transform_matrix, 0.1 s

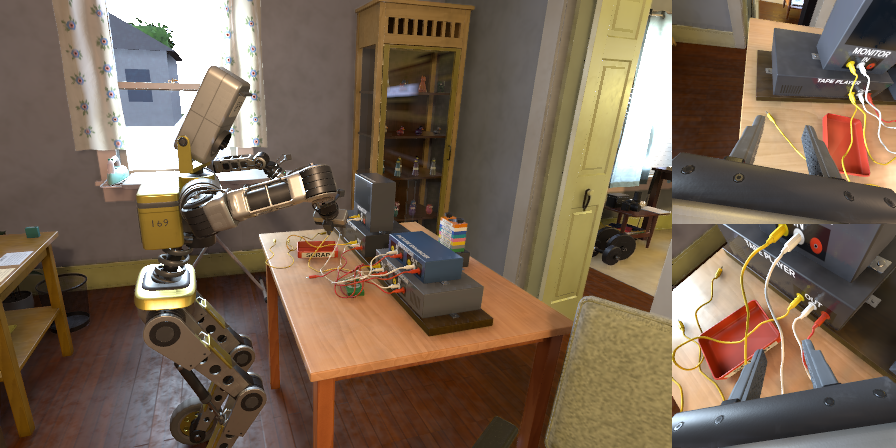R 503 38 926, 40 50 -77, 78 -62 0, 45. L 454 366 999, 74 -20 -64, -26 -96 0, 47. Base. Camera 27 -1261 1409, 33 89 -31, 94 -34 2
right matrix: 0.477 0.784 0.397 0.503 0.607 -0.620 0.497 0.038 0.636 0.004 -0.772 0.926; gripper: 0.045
left matrix: 0.621 -0.264 0.738 0.454 -0.168 -0.965 -0.204 0.366 0.766 0.003 -0.643 0.999; gripper: 0.047
base: 0.000 0.000 0.000

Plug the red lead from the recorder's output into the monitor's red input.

right matrix: 0.307 0.918 0.250 0.488 0.720 -0.396 0.570 0.027 0.622 0.005 -0.783 0.926
left matrix: 0.621 -0.264 0.738 0.454 -0.168 -0.965 -0.203 0.366 0.766 0.002 -0.643 0.999
